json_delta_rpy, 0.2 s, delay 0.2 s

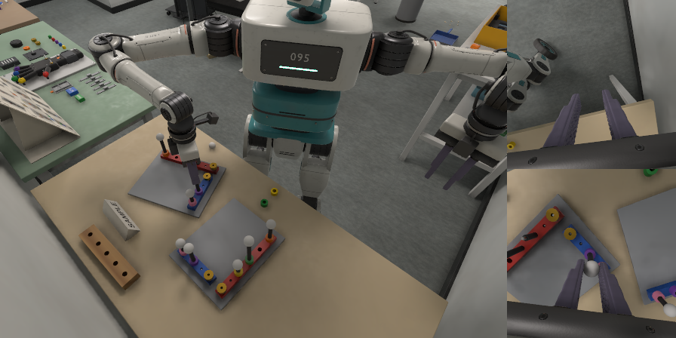R 349 -263 118, 2 1 -100, 85 52 2, 25. L 308 401 226, 0 0 -100, 60 80 0, 37. Base. Camera 837 20 804, -62 -13 -77, -20 98 0

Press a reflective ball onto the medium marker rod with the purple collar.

{"right": {"position": {"x": -0.3, "y": 0.5, "z": 3.2}, "grip": 0.00}}
